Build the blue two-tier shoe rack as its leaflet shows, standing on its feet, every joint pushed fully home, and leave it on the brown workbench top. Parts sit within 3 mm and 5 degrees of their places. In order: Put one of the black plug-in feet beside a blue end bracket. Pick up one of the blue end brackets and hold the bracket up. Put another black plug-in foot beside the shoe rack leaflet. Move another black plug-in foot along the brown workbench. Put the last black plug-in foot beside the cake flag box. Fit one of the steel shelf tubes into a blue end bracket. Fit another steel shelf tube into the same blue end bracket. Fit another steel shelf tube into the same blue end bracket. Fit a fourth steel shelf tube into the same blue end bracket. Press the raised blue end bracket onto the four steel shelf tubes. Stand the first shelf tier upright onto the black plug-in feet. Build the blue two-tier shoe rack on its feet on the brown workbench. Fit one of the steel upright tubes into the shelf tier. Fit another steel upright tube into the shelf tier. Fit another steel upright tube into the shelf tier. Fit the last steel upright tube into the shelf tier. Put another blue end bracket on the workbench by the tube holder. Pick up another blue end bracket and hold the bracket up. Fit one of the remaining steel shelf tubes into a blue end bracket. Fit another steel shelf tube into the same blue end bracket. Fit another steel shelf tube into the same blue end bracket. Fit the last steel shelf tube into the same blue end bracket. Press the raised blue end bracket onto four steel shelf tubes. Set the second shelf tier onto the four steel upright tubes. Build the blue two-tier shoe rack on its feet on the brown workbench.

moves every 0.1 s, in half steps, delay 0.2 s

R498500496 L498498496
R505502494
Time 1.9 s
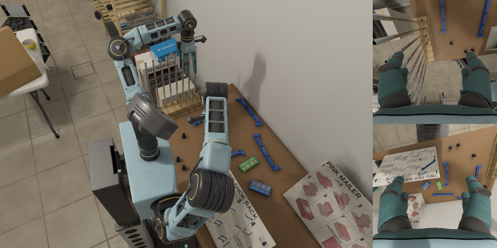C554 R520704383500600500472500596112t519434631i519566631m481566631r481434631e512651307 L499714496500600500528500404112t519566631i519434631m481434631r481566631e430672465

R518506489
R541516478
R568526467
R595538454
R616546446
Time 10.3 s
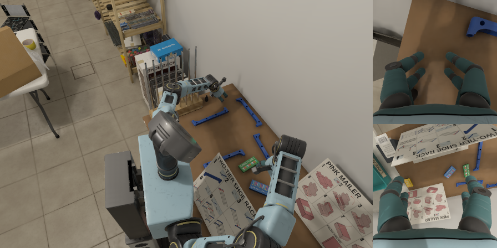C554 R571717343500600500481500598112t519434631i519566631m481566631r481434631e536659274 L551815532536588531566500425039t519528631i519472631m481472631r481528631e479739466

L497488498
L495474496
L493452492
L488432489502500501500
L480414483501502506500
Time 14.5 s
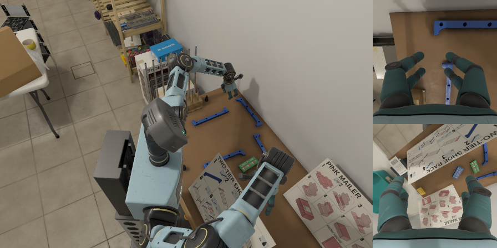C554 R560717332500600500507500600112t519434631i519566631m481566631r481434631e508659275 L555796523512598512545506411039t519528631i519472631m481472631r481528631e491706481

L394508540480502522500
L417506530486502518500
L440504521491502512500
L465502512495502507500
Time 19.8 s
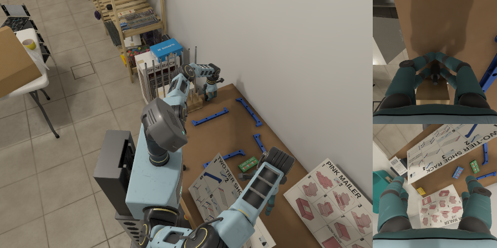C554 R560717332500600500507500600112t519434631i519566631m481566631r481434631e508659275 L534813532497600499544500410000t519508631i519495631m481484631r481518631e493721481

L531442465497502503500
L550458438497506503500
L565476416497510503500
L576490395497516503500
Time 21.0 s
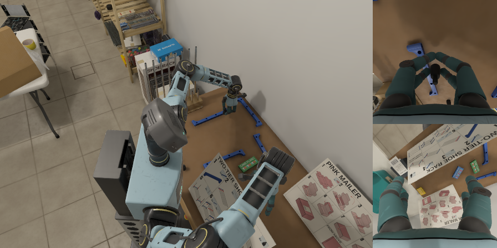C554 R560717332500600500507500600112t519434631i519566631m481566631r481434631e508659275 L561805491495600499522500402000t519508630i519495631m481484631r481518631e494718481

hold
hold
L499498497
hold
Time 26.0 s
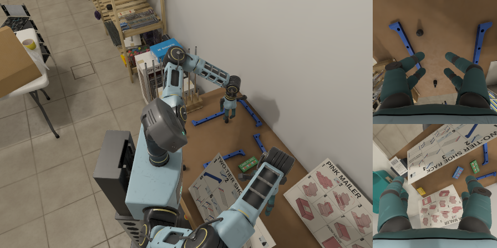C554 R560717332500600500507500600112t519434631i519566631m481566631r481434631e508659275 L549779467497600501519501402037t519527631i519473631m481473631r481527631e481692478

L490490487
hold
hold
hold
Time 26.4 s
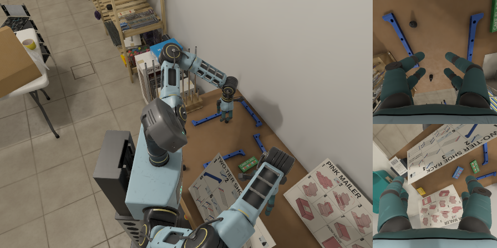C554 R560717332500600500507500600112t519434631i519566631m481566631r481434631e508659275 L546776463496600500519500402037t519527631i519473631m481473631r481527631e480690477

hold
B500499503
B500498509
B500497517
B499495526
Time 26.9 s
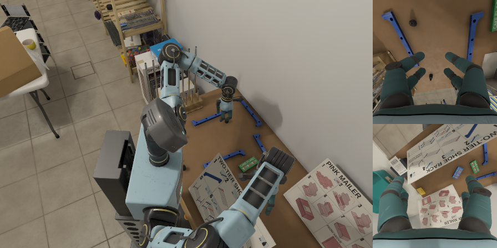C554 R560717333500600500506500600112t519434631i519566631m481566631r481434631e509659275 L545776463496600500520500402037t519527631i519473631m481473631r481527631e478690477

B499493533
B499492540
B500491547
B500490553
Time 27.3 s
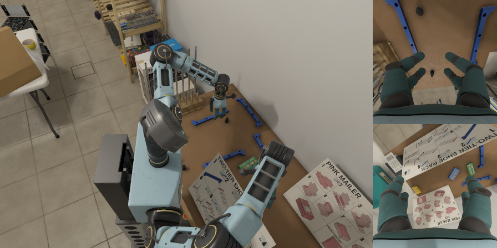C554 R561717341500600500494500600112t519434631i519566631m481566631r481434631e516659277 L531776469496600499531500405037t519527631i519473631m481473631r481527631e466690475

B499489559
B499488565
B499486570
B499485573
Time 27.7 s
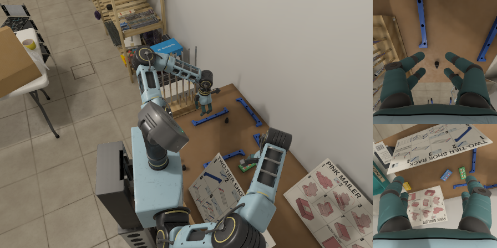C554 R562717353500600500479500598112t519434631i519566631m481566631r481434631e529659283 L512776474496600498546500411037t519527631i519473631m481473631r481527631e444690470

B499485576
B499485579
B500484582
L499500498 B500484583
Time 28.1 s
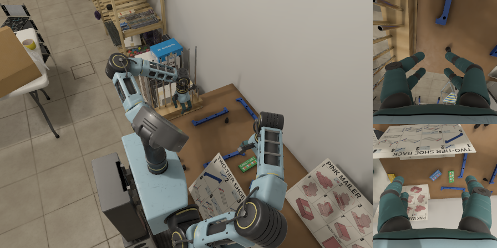C554 R560717369500600500457500590112t519434631i519566631m481566631r481434631e543659294 L483776476497600498565500424037t519527631i519473631m481473631r481527631e418690456

B499484583
B499484583
B499484582
B499484580
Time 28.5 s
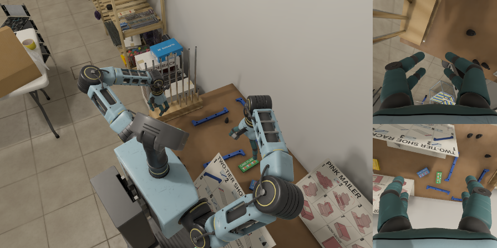C554 R553717387500600500436500577112t519434631i519566631m481566631r481434631e556659310 L452776471498600497582500443037t519527631i519473631m481473631r481527631e394690435

B499485577
B500485574
B499486570
B499487566
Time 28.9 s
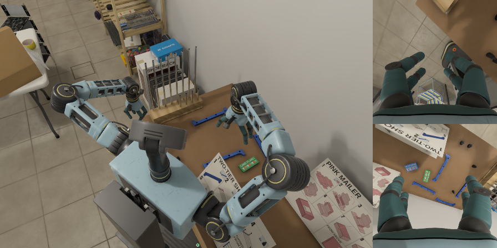C554 R541717402500600500418500557112t519434631i519566631m481566631r481434631e564659326 L422776457499600497594500466037t519527631i519473631m481473631r481527631e377690410

B499489560
B500490554
B499491548
B499492542
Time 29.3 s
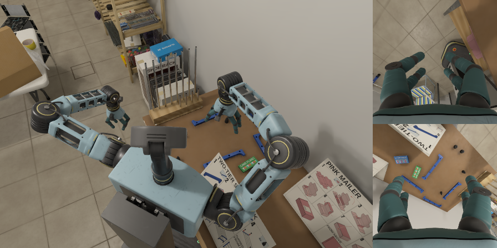C554 R531717410500600500409500542112t519434631i519566631m481566631r481434631e567659341 L404776443499600496599500483037t519527631i519473631m481473631r481527631e368690389

B499493534
B500494527
B500496519
B500498511
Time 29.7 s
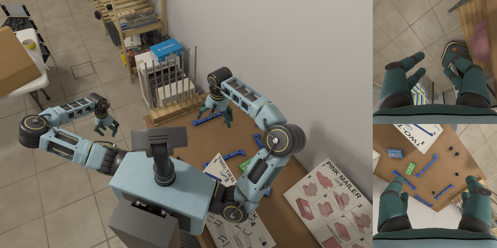C554 R526717414500600500406500533112t519434631i519566631m481566631r481434631e567659349 L396776435499600496600500492037t519527631i519473631m481473631r481527631e365690375

hold
hold
hold
hold
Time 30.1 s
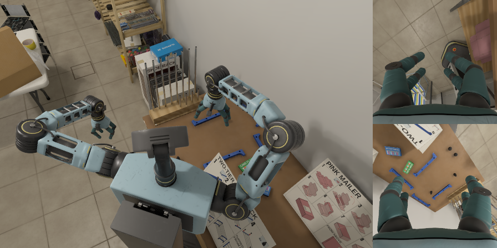C554 R525717415500600500405500531112t519434631i519566631m481566631r481434631e567659351 L395776434499600496600500494037t519527631i519473631m481473631r481527631e364690373

R504512501500494500500t500508500i500492500m500492500r500508500
R507526507500486502500t500512500i500488500m500488500r500512500
R512548518500472502500t500511500i500489500m500489500r500511500
R517566526500458502500t500511499i500489499m500489499r500511499
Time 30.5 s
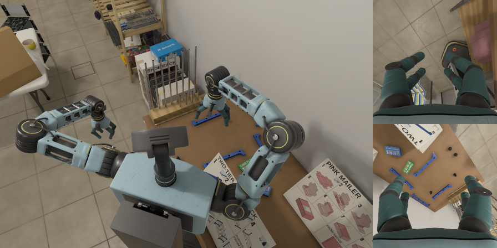C554 R525720415499600500404499527098t519444631i519557632m481557632r481443632e568660351 L395776433499600496600500494037t519527631i519473631m481473631r481527631e364690373

R520586535498446504500t500511500i500489500m500489500r500511500
R521596537498436504500t500511500i500489500m500489500r500511500
R523598537499430504500t500512500i500488500m500488500r500512500
R526596534501428504500t500512500i500489500m500489500r500511500
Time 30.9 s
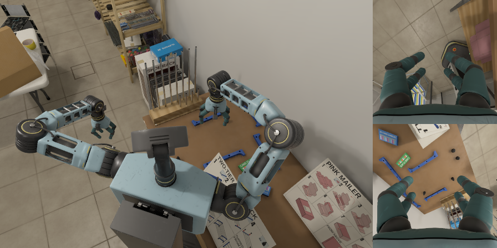C554 R528733421498600498400498497072t519457631i519545631m481545631r481455631e571666358 L395776434499600496600500494037t519527631i519473631m481473631r481527631e364690373

R529592528502426502500t500512500i500489500m500489500r500511500
R531590524504426502500t500511500i500488500m500488500r500512500
R533586522504426502500t500505500i500489500m500489500r500511500
R534584520504426502500t500504500i500495500m500495500r500505500
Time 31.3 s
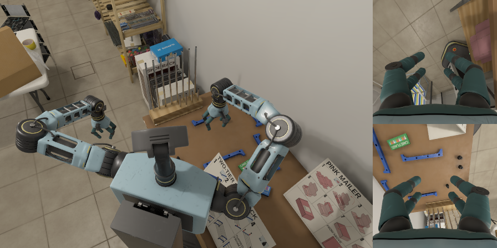C554 R533748427497600497410496457044t519471631i519532631m481532631r481468631e575675365 L395776434499600496600500494037t519527631i519473631m481473631r481527631e364690373

R536584517502426502500i500497499m500497499r500503499
R538582515504426502500t500507499i500492498m500492498r500508498e518548518
R541580511504426502500t500501500i500498500m500498500r500502500
R543580508504426501500t500499500
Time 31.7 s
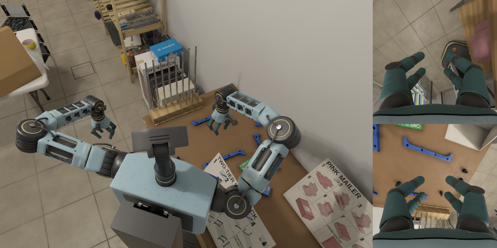C554 R538762430496600497435495424032t519476631i519524630m481524630r481475630e579684369 L395776434499600496600500494037t519527631i519473631m481473631r481527631e364690373

R546580506504428501500
R548580504504428501500
R550578500504426501500
R553578497504426499500
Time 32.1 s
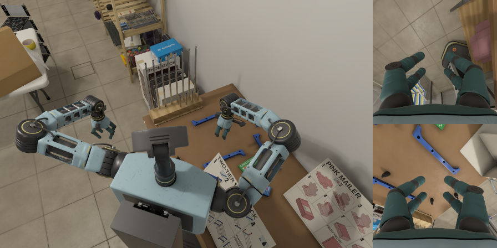C554 R545775431497600497471496404035t519474631i519525631m481525631r481475631e582692371 L395776434499600496600500494037t519527631i519473631m481473631r481527631e364690373

R557578493504426499500
R560578489504428499500
R558574487504432499500e530554486
R552566486504440497500
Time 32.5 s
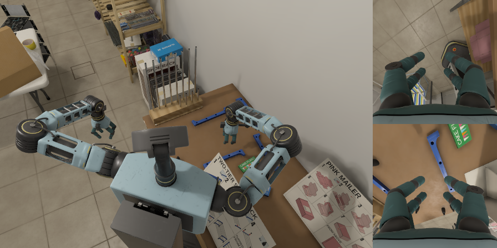C554 R555788431498600498512498401035t519474631i519525631m481525631r481475631e587700370 L395776434499600496600500494037t519527631i519473631m481473631r481527631e364690373

R542552487504454497500
R530536490504468499500
R517520492502482498500
hold
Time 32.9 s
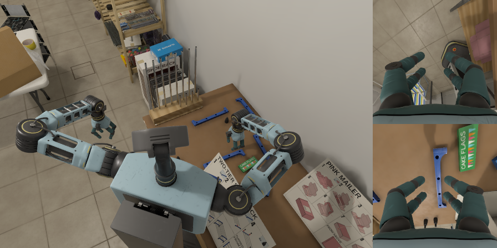C554 R561796429500600499535499406035t519474631i519525631m481525631r481475631e590706368 L395776434499600496600500494037t519527631i519473631m481473631r481527631e364690373

hold
hold
hold
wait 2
R501498496
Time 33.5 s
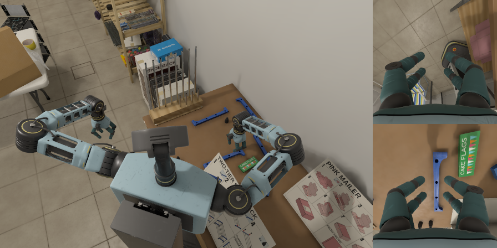C554 R562797429500600500539499408035t519474631i519525631m481525631r481475631e591707368 L395776434499600496600500494037t519527631i519473631m481473631r481527631e364690373

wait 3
R502508496
R502522496
R503540494
R505556493502500502500e499536506
R505570493e501554504
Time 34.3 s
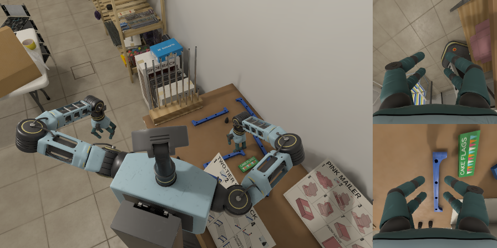C554 R562800429500600499539499408035t519474631i519525631m481525631r481475631e590708368 L395776434499600496600500494037t519527631i519473631m481473631r481527631e364690373

R505576493
R503572494
R501560496
R501544496
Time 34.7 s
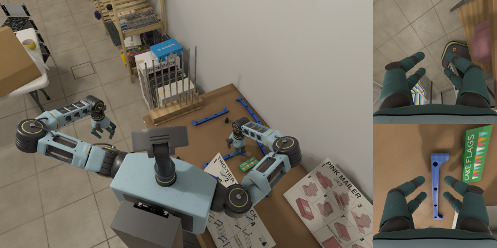C554 R562811428499600500539500408035t519474631i519525631m481525631r481475631e590716369 L395776434499600496600500494037t519527631i519473631m481473631r481527631e364690373

R500530498
hold
hold
hold
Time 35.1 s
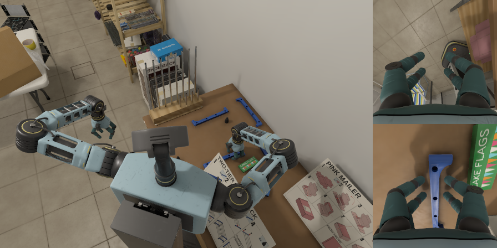C554 R562818428499600500539500408035t519474631i519525631m481525631r481475631e589720370 L395776434499600496600500494037t519527631i519473631m481473631r481527631e364690373

hold
Rt500505500i500495500m500495500r500505500 Lt500501500i500499500m500499500r500501500
R500500498
Rt500505500i500495500m500495500r500505500
Rt500505500i500494500m500494500r500506500
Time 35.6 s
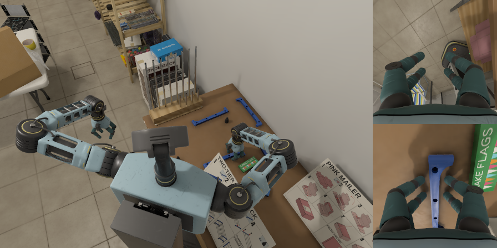C554 R562818428499600500539500408031t519476631i519524631m481524631r481476631e589720370 L395776434499600496600500494038t519527631i519473631m481472631r481528631e364690373

Rt500505500i500495500m500495500r500505500
Rt500505500i500495500m500495500r500505500
Rt500505500i500495500m500495500r500505500
Rt500505500i500495500m500495500r500505500
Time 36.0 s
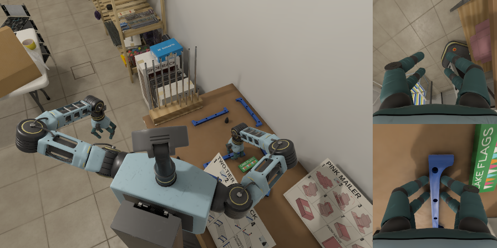C554 R562819428499600500539500408017t519483631i519517631m481517631r481483631e589720370 L395776434499600496600500494039t519528631i519472631m481472631r481528631e364690373

Rt500504499i500494498m500494498r500506498
Rt500511495i500482492m500482492r500518492
Rt500518490i500471484m500471484r500528484
Rt500520490i500469482m500469482r500531482
Rr500530483 L502500496
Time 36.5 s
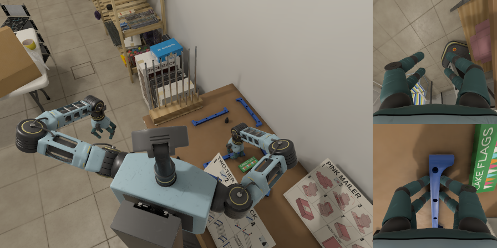C554 R562819428499600500539500408012t519486631i519515631m481514631r481486631e589720370 L395776434499600496600500494039t519528631i519472631m481472631r481528631e364690373

R502492498r500529483 L510504497501506496500
R502484498 L523510497501514492500
R500468498 L543520495500526486500
R501454496 L561528494500538482500
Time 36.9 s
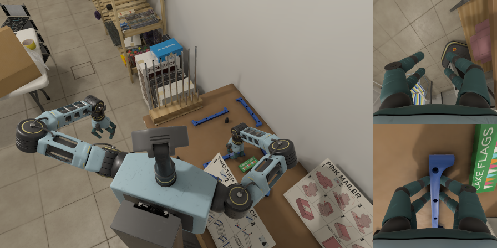C554 R562818428499600500539500408012t519487630i519514631m481514631r481486631e589719370 L396777434500600496600499493039t519528631i519472631m481472631r481528631e364690373

R501444496 L579536494501552476500
R500440498 L594540494501562474500
R500450498 L600540493504568472500
R500462498 L604538491506570470500
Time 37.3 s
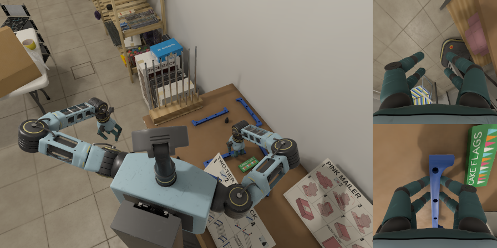C554 R562810428500600501539501408012t519487630i519514631m481514631r481486631e591715368 L408782433511599494593487466039t519528631i519472631m481472631r481528631e363697378

L604534487508570471500
L607530485509570473500
R500496498 L609526482511570473500
L612524478513572475500
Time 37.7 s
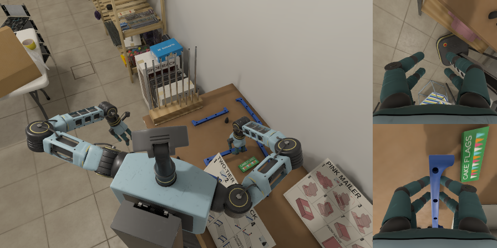C554 R562805428500600500539500408012t519487630i519514631m481514631r481486631e592713367 L423788432523597491574477436039t519528631i519472631m481472631r481528631e363709384

R500498498 L614520474513572475500
L617516471515570476500
L621512465517570476500
L626508460517570476500
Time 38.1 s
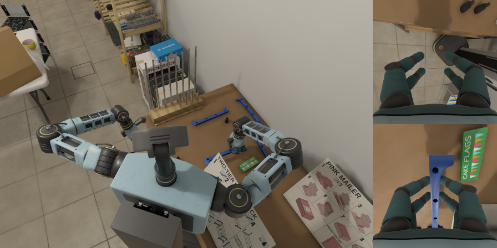C554 R562805428500600500539500408012t519487630i519514631m481514631r481486631e592713367 L443792428532594485534474409039t519528631i519472631m481472631r481528631e366724391

L631506454519570476500
L634504448519570476500
L636504443521570476500
L639504437521570478500
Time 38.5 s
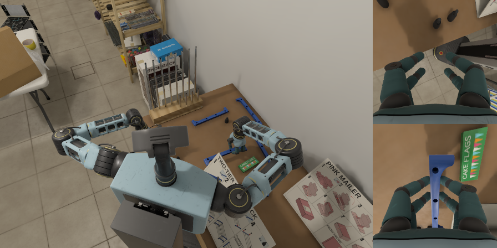C554 R562805428500600500539500408012t519487630i519514631m481514631r481486631e592713367 L462794422537591481498481402039t519528631i519472631m481472631r481528631e375741398

L631506436519564480500
L617510438516556484500
L589510451512542487500
L563510462509530491500
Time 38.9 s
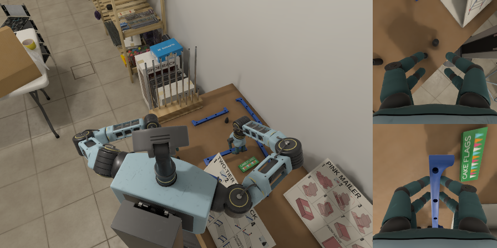C554 R562805428499600500539500408012t519487630i519514631m481514631r481486631e592713367 L486795411539589475456495410039t519528631i519472631m481472631r481528631e391754405

L535506476
hold
hold
hold
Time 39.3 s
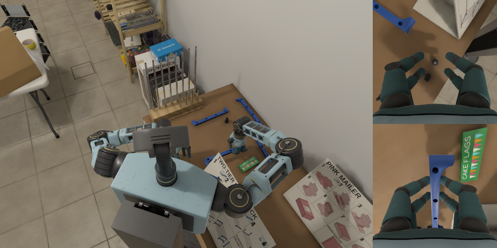C554 R563805428499600500539500408012t519487630i519514631m481514631r481486631e592713367 L494797407539588474445500417039t519528631i519472631m481472631r481528631e398757407

hold
hold
hold
Rt500518492i500469482m500469482 L496500499
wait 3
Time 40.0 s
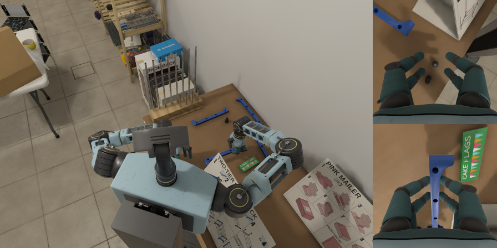C554 R563805428499600500539500408012t519487630i519514631m481514631r481486631e592713367 L494797407539588474444500417039t519528631i519472631m481472631r481528631e398757407

hold
L500508498
L502518498500502500500
L503536494
L505550495
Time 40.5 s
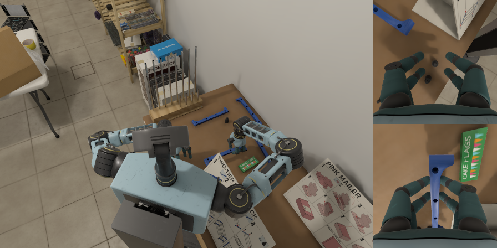C554 R562805428499600500539500408012t519486630i519514631m481514631r481486631e592713367 L494797407539588474444500417039t519528631i519472631m481472631r481528631e398758407

L505562493
L507566493
L507560491
L507550493
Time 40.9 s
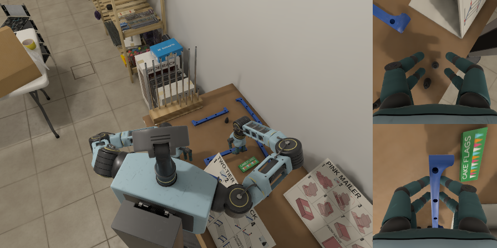C554 R562805428499600500539500408012t519486630i519514631m481514631r481486631e592713367 L495806406539588473444499417039t519528631i519472631m481472631r481528631e399760405

L505538495
L502526496
hold
hold
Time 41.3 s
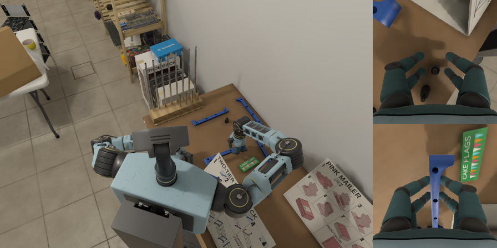C554 R563805428499600500539500408012t519486630i519514631m481514631r481486631e592713367 L496814405539588473444500417039t519528631i519472631m481472631r481528631e400762404

hold
hold
Lt500495500i500505500m500505500r500495500
L498500498
Lt500495500m500505500
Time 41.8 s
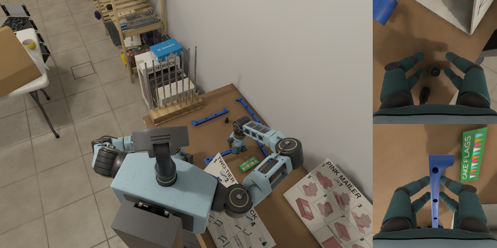C554 R563805428499600500539500408012t519486630i519514631m481514631r481486631e592713367 L496815405539588473444500417037t519527631i519473631m481473631r481527631e400762403

Lt500495500i500505500m500505500r500495500
L500500498t500496500i500505500m500505500r500495500
Lt500496500m500505500
Lt500495500i500505500m500505500r500496500
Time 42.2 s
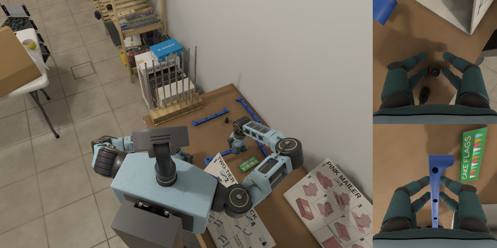C554 R562805428499600500539500408012t519486630i519514631m481514631r481486631e592713367 L496815405539588473444500417024t519520631i519479631m481479631r481521631e400762403

Li500504500m500505500r500496500
Lt500496500i500504500m500505500r500496500
Lt500495500i500504500m500501500r500501500
Li500504500r500501500
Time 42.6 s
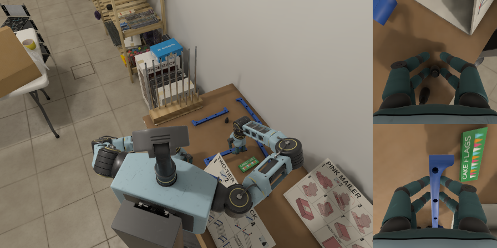C554 R563805428499600500539500408012t519486630i519514631m481514631r481486631e592713367 L496815405539588473444500417016t519515631i519484631m481483631r481518631e400762403

Lt500495500i500504500m500500499
Lt500495500i500504500
Lt500495500i500504500r500499500
Lt500495500i500504500
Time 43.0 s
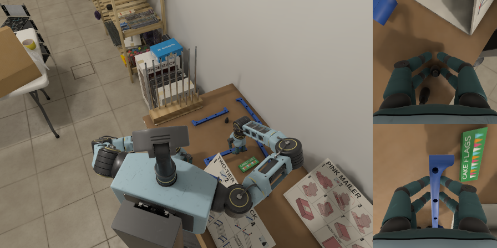C554 R563805428499600500539500408012t519486630i519514631m481514631r481486631e592713367 L496815405539588473444500417006t519510631i519488631m481483631r481519631e400762403

Li500504500
Li500505500
Li500502499m500502499r500497499
L498494498t500497498i500505497m500505498r500494498
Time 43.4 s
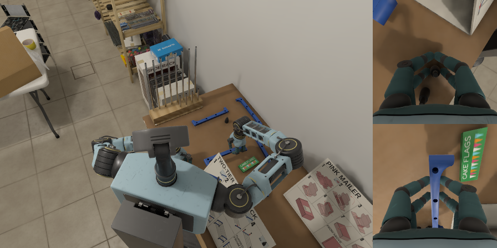C554 R562805428499600500539500408012t519486630i519514631m481514631r481486631e592713367 L496815405539588473444500417000t519505631i519492632m481483631r481519631e400762403

L498486498m500505499
L499470496t500496498i500505498m500505499r500494498
L499454494500502500500
L494444483500508500500r500495499
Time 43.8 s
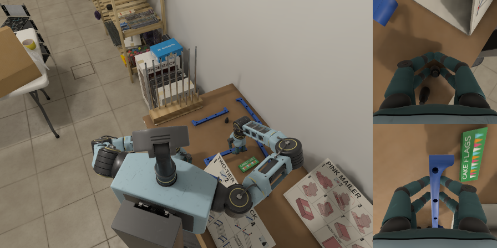C554 R562805428499600500539500408012t519486630i519514631m481514631r481486631e592713367 L496813405539588473444500417000t519505631i519492631m481484631r481517631e400762404

L486444464500516502500
L477456445500524502500
L471472428500532500500t500497499
L469488427500534500500
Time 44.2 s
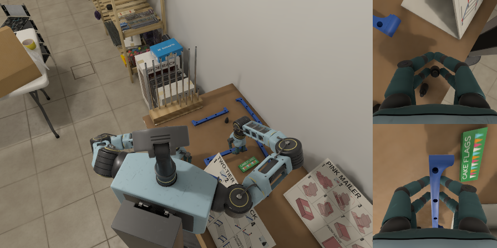C554 R563805428499600500539500408012t519486630i519514631m481514631r481486631e592713367 L494805401536588471438500421000t519505631i519492631m481484631r481517631e399760405

L474498438500530500500
L479502457500520500500i500504498
L489500474498512500500
hold
